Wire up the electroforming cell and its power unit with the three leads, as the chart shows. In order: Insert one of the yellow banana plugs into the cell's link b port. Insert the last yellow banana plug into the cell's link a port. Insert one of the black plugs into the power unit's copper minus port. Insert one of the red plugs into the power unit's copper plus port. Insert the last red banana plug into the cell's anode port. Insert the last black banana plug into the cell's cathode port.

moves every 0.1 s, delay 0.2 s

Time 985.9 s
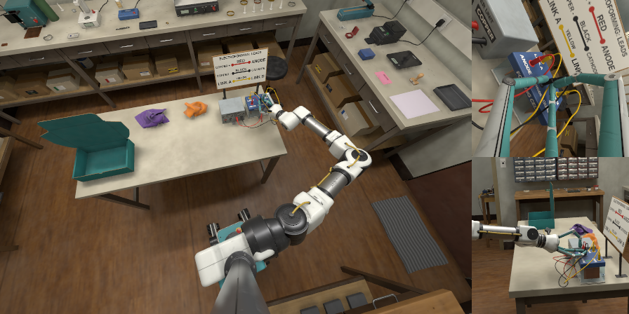C567 R538717444456535583568453556016t500486698i512507667m490511700e618664314

Rt500500502m500496499
Rm500496499
hold
Rm499498500
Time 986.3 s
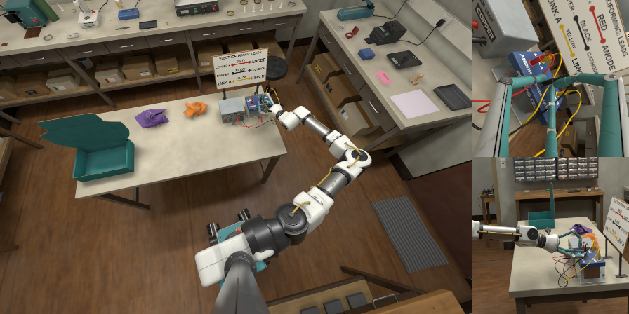C567 R538717444456535583568453556017t500485699i512507667m488510700e618664314

Rm499498500
hold
hold
hold
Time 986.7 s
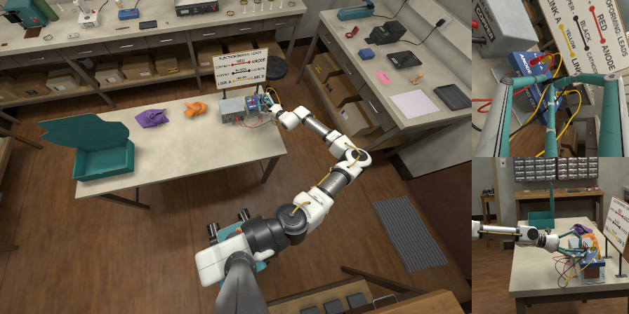C567 R538717444456535583568453556017t500485699i512507667m487509700e618664314

R497496497
R497492498
R497488499
R497487500e499493503
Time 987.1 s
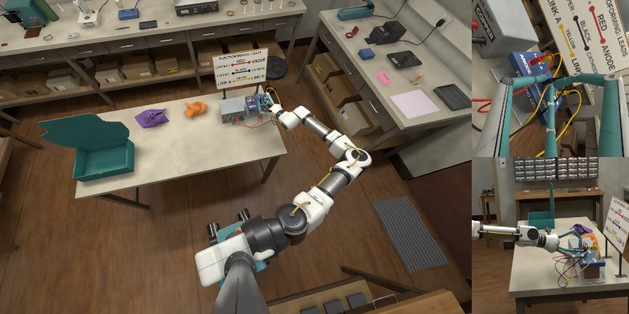C567 R538717444456535583568453556017t500485699i512507667m487509700e618664314

R497490499e499494502
Re499496502
hold
hold
